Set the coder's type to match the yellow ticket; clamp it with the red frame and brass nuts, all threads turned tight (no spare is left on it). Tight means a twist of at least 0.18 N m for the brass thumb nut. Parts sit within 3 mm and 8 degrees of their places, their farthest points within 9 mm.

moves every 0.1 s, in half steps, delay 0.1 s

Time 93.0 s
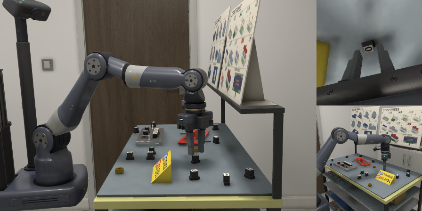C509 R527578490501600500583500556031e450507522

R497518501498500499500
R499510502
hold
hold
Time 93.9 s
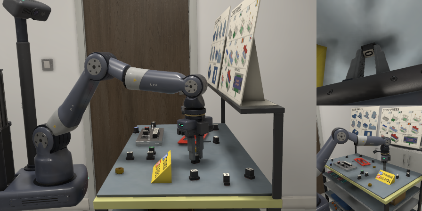C509 R527582490501600499583500556018e450507522

hold
hold
R494488506
R489470517500504500500
R479454534500508500500
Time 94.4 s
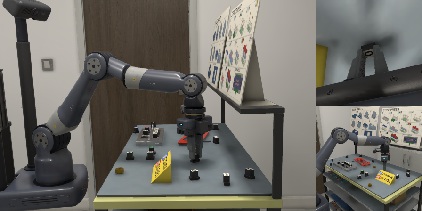C509 R527580490501600499583500556018e450506522

R468448553500514500500
R458456568500518500500
R452474579500520500500
R450482582502520501500
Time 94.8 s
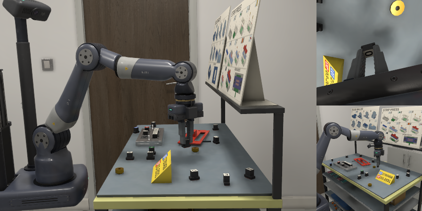C509 R521572501501600499588500548018e442499529

R448480586502520501500
R448478586502522501500
R448480586500522500500
R448482586500522500500
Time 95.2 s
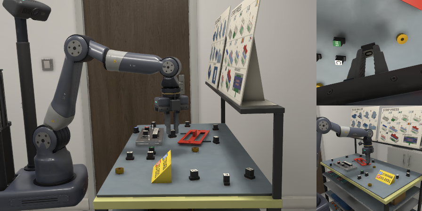C509 R509567521501600499595499531018e430490538

R448486586502520501500
R448492586502522501500
R450496587500522500500
R449500588500522500500
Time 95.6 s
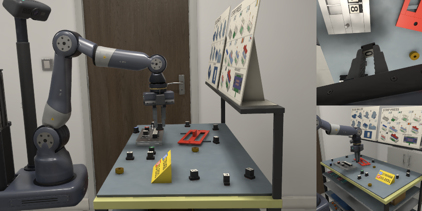C509 R498565540501600499599499515018e417486544

R448504586502522501500
R450510582502520501500
R455516573502518501500
R467522555502514501500
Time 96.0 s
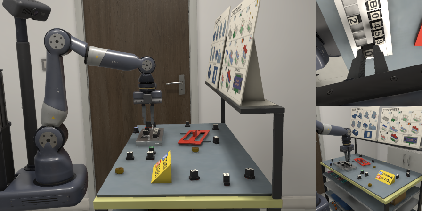C509 R487567559501600499600499500018e407484548

R480526532502508501500
R492522514500504500500
R498510504
hold
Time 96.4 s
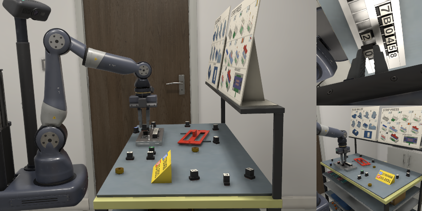C509 R483571566501600499600499494018e406483549

hold
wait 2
R502500496
hold
hold
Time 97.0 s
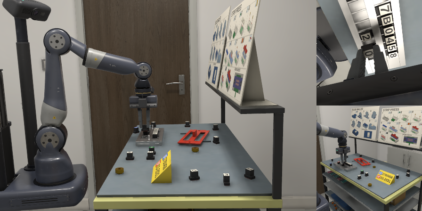C509 R484572565501600499600499494018e406483549

hold
R498516499
R498532499
R498532499
R498522499
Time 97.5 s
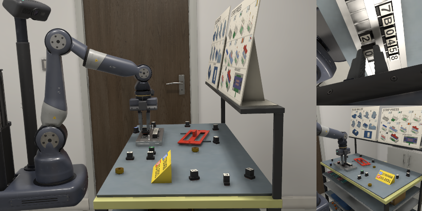C509 R484575565501600499600499494018e407484549

R498514499
R500510500
R500506500
hold
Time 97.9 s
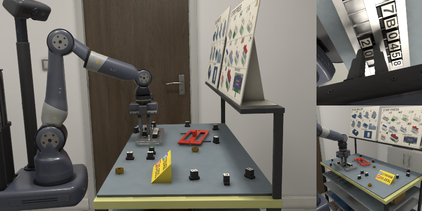C509 R484579565501600499600499494018e409484550

hold
R499500497500500500513
hold
hold
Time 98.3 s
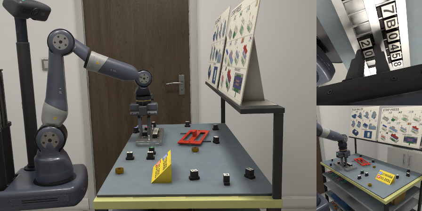C509 R484579565501600499600499494025e409484550

hold
R500496500
R506476497501504498500
R520456493502512496500
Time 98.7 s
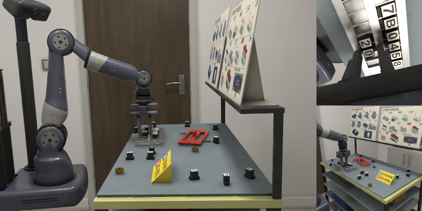C509 R484579565501600499600499494031e409484550

R551446482504528493500
R580448475507542488500
R601456469510554485500
R607466467512558486500
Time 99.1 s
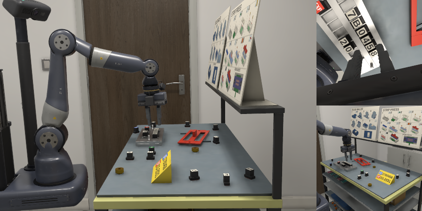C509 R497567561508600502595493470031e411484549

R611474465515558485500
R616480463515560485500
R614492462517560486500
R612504466519560486500
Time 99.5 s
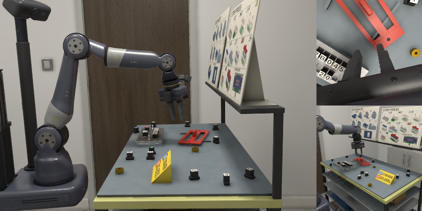C509 R521562553520598507571491431031e425488547

R607516467521556486500
R600528471520548488500
R578542479514532492500
R549548490506516497500
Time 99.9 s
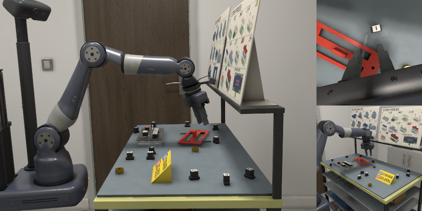C509 R544567547531594512539498408031e441496544

R529542498
R517530498501500498500
R507514499
R500504500
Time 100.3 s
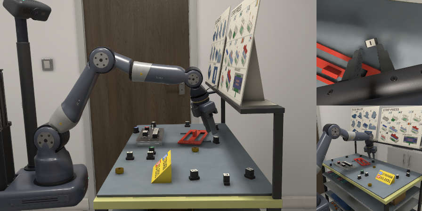C509 R550575546532594512535500406031e449502543

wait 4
R497498501
hold
hold
hold
R505512498
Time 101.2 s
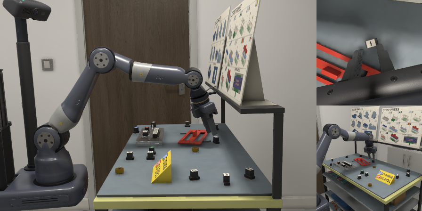C509 R550575546533594512536500407031e449502543

R514528499
R516530500
R512522500
hold
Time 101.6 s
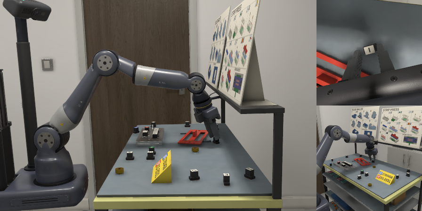C509 R553580546533594512536500407031e452504543

hold
R498498499
hold
R498500499500500500479
hold
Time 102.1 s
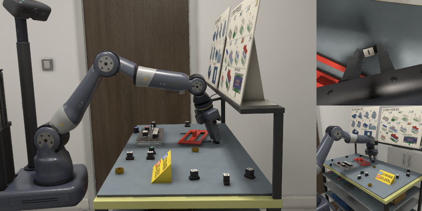C509 R554581546533594512536500407031e453505543

hold
hold
R496494500
R488482500
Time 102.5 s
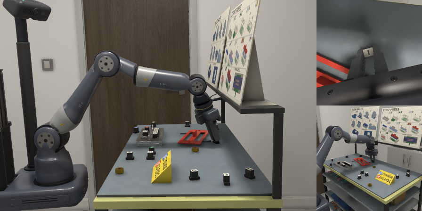C509 R554582546533594512536500407018e453505543

R479466500
R470450500
R464438503500502500500
R457432508501512503500
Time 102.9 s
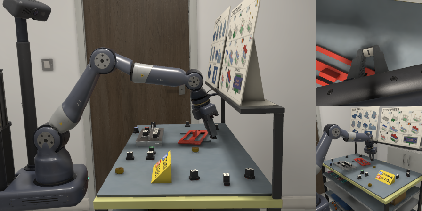C509 R550575546533594512536500407018e449501543

R449436513502524508500
R438448521502544513500
R429468529503560515500
R423478536501568514500
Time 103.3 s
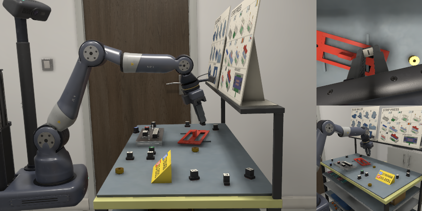C509 R539562549530595507517502401018e438494546

R423484536501570514500
R421490536500574512500
R424496534498572508500
R424500534496572507500
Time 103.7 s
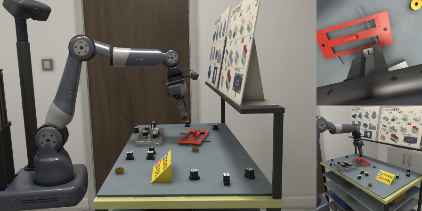C509 R523559557521598495465503406018e427489550

R423502536495574504500
R423508536495572502500
R424512534491572500500
R424518534489572499500
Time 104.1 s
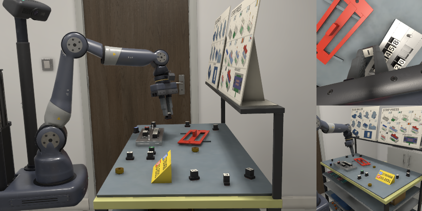C509 R506560565512598482422499438018e419487553

R423522536489570496500
R430526532488566493500
R437530527488558493500
R458534518492540493500
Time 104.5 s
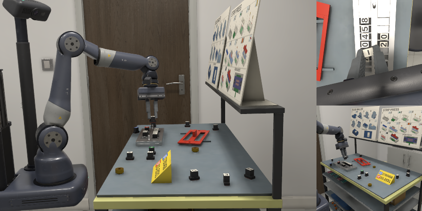C509 R490565573503595470401498485018e415486556

R476532510497522496500
R489518503498510499500
hold
hold
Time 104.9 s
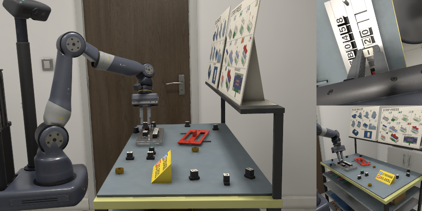C509 R484571575499594466400501505018e415486558

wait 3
R501500498
R501502498
hold
hold
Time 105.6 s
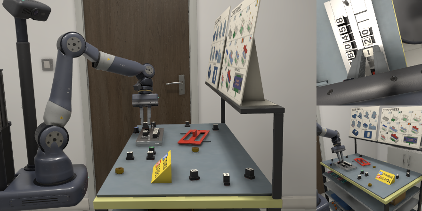C509 R484571575499594466400501506018e415486558

hold
R499516497
R499532497502500501500
R501530498
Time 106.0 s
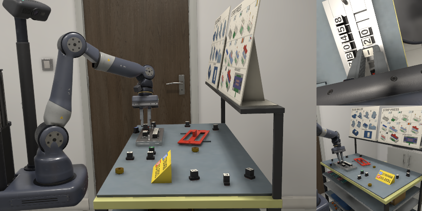C509 R484574575499594466400501506018e416486559

R500520500
R498514499
R498510499
hold
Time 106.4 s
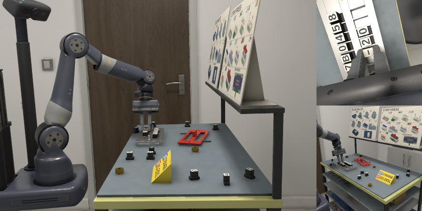C509 R484578575498594466400500506018e418487559

R500502500
hold
hold
R499498497500500500513
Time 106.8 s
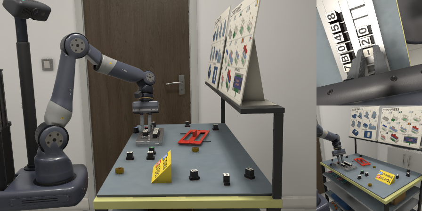C509 R484579575498594466400500506018e418487560

hold
hold
hold
R499496497
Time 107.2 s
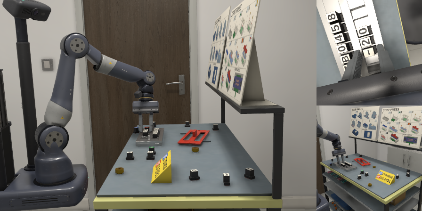C509 R484579575498594466400500506031e418487560

R501480494501498498500
R507464483503494499500
R518462455504484502500
R531466428505476503500
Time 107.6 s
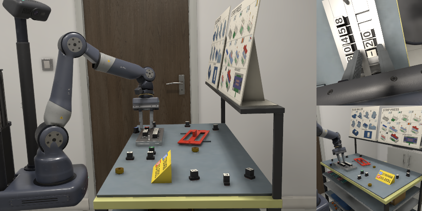C509 R485574573500594467400501502031e416486558

R537472411505472503500
R541478401506468501500
R541484400504466500500
R541486400504466502500
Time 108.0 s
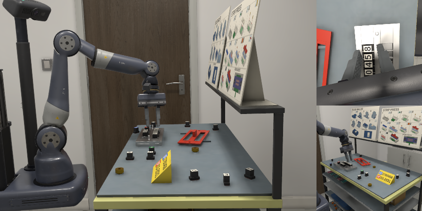C509 R494569553505596472402499480031e413485552

R542488402504466502500
R543490401503466499500
R543492401503466499500
R543494401503466499500
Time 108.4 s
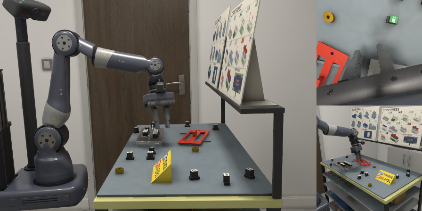C509 R503566532511597476410499456031e415485547

R543494401501466498500
R541496400501466498500
R542498402501466498500
R543502401499466497500
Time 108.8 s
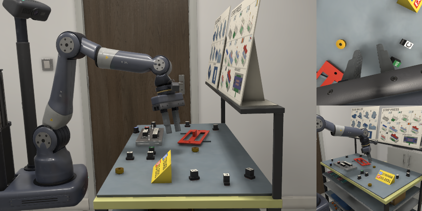C509 R512565510517597482424501435031e422487540

R542504402497466496500
R541504400497464496500
R540506403499466497500
R542508402498466495500
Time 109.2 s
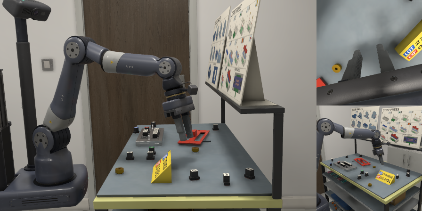C509 R522566489523596486443501418031e431492531

R543510401498466495500
R541510404497466494500
R541514404497468494500
R540516406497468494500
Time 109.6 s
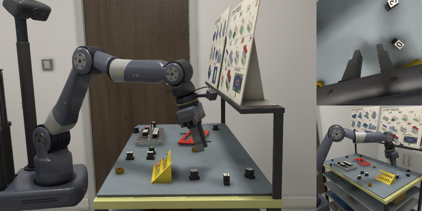C509 R531568467529595492466502406031e441502518

R536520413496470495500
R533520423496474495500
R526522444496482495500
R516520467497490496500
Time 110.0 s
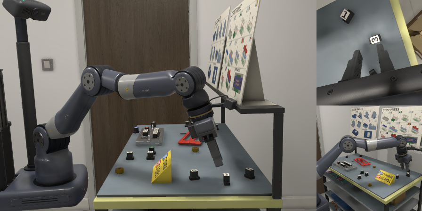C509 R539573449533594496486500401031e451518503

R507510488
R499502497499498497500
hold
R499496502
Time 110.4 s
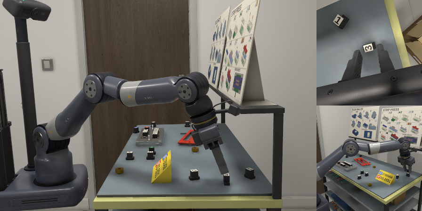C509 R540576446534594496490500401031e453523500

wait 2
R497498501
hold
R500506500
R504520502
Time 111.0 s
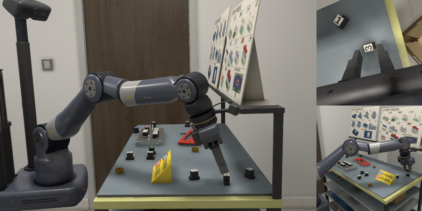C509 R540576446535594496490500401031e453523500

R506528501500502500500
R506524501
R504516502
hold
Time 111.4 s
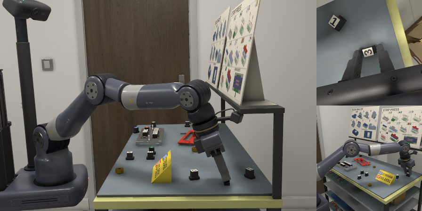C509 R542581446535594496489500401031e454525500

hold
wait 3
R496496503
hold
hold
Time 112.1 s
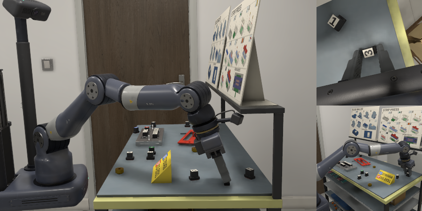C509 R542581446535594496489500401031e454525500

hold
R499498502500500500479
hold
hold
hold
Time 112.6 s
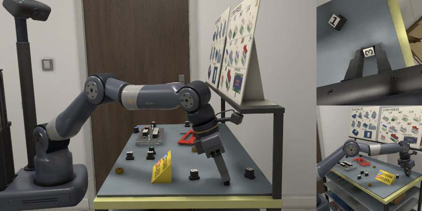C509 R542581446535594496489500401020e454524500

hold
hold
R496490503
R492474502
R485458510500502500500
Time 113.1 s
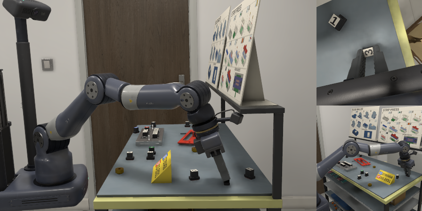C509 R542581446535594496489500401018e454524500

R478446524501508503500
R472446551503516504500
R465460577502524505500
R458470593502530505500
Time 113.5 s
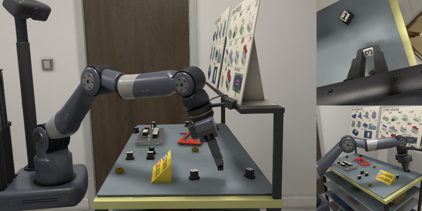C509 R539572450534594495485500401018e450516505

R458476598503530506500
R458480598504530505500
R457482599504532505500
R457484599503532504500
